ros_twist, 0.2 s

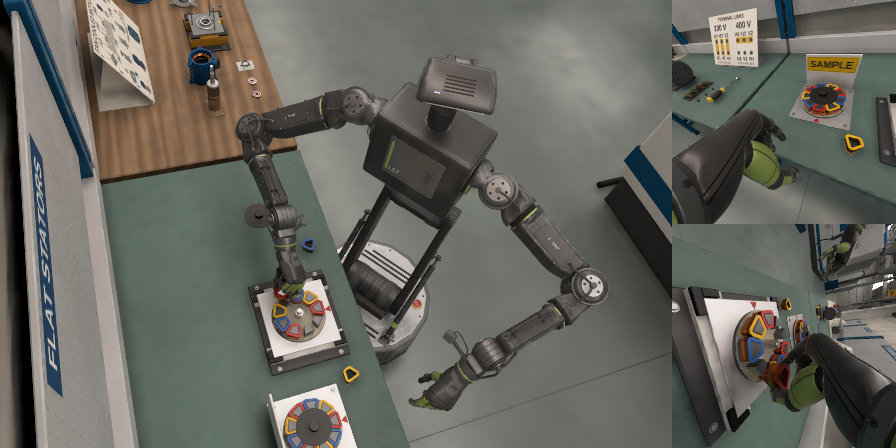R 477 -123 105, 53 -8 -84, 13 99 -1, 20, tips 16 23 124, 15 71 125, 6 45 63, -11 43 56, -22 42 50. L 496 331 143, 5 -42 -90, -99 -10 0, 29, tips 15 -16 125, 15 -77 125, 6 -43 74, -10 -40 66, -21 -39 60. Base. Camera 1048 243 1551, -50 -22 -84, -57 81 12

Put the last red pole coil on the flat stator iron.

right_twist: {linear: {x: -0.014, y: 0.044, z: -0.040}, angular: {x: 0.02, y: 0.01, z: 0.04}}
right_gripper: {position: 0.004}
right_thumb: {thumb_x: 0.000, thumb_y: 0.000, thumb_z: 0.000}
right_index: {index_x: 0.000, index_y: 0.000, index_z: 0.000}
right_middle: {middle_x: 0.000, middle_y: 0.000, middle_z: 0.000}
right_ring: {ring_x: 0.000, ring_y: 0.000, ring_z: 0.000}
right_little: {little_x: 0.000, little_y: 0.000, little_z: 0.000}
left_twist: {linear: {x: 0.000, y: 0.002, z: -0.001}, angular: {x: 0.00, y: 0.00, z: 0.00}}
left_gripper: {position: 0.029}
left_thumb: {thumb_x: 0.000, thumb_y: 0.000, thumb_z: 0.000}
left_index: {index_x: 0.000, index_y: 0.000, index_z: 0.000}
left_middle: {middle_x: 0.000, middle_y: 0.000, middle_z: 0.000}
left_ring: {ring_x: 0.000, ring_y: 0.000, ring_z: 0.000}
left_little: {little_x: 0.000, little_y: 0.000, little_z: 0.000}
cmd_vel: {linear: {x: 0.000, y: 0.000}, angular: {z: 0.00}}
